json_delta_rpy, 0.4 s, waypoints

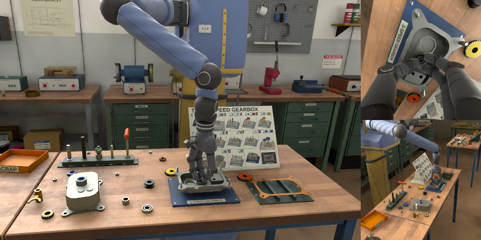R 798 -131 62, -1 0 -100, -87 -49 1, 9, tips 0 -16 177, 15 17 179, -15 13 178. Base. Camera 1659 -273 552, -95 6 -31, 6 100 2

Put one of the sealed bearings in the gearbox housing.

{"arm": {"position": {"x": 0.8, "y": -0.4, "z": -9.6}, "rotation": {"roll": -0.1, "pitch": 0.1, "yaw": -0.1}, "grip": 0.00, "thumb": {"thumb_x": 0.0, "thumb_y": 28.7, "thumb_z": -15.1}, "index": {"index_x": 0.0, "index_y": -24.9, "index_z": -11.0}, "middle": {"middle_x": 0.0, "middle_y": -20.0, "middle_z": -9.8}}, "base": {"forward": 0.1, "left": 0.0, "turn_left": 0.0}}
